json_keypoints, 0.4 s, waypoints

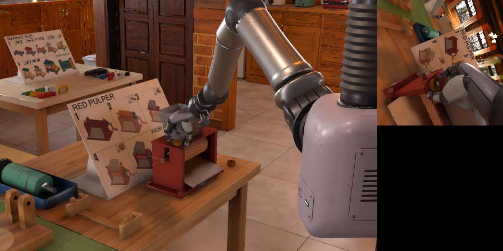R 324 -604 166, 4 -22 -98, 92 -36 12, 24, tips 13 13 105, 13 64 105, 5 36 62, -8 34 55. Base. Camera 351 727 656, -4 -95 -32, -100 4 1
{"arm": {"points": [318.4, -577.9, 283.5, 303.1, -595.8, 163.8, 344.1, -611.9, 169.2], "thumb": [12.8, 13.4, 104.7], "index": [12.8, 64.5, 105.1], "middle": [5.4, 36.4, 62.1], "ring": [-8.2, 33.9, 55.3]}, "base": [0.0, 0.0, 0.000]}

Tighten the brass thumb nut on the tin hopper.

{"arm": {"points": [318.5, -577.7, 283.3, 307.2, -597.3, 164.1, 340.0, -610.1, 168.4], "thumb": [12.8, 20.0, 104.7], "index": [12.8, 59.1, 105.1], "middle": [5.4, 36.4, 62.2], "ring": [-8.3, 34.0, 55.1]}}
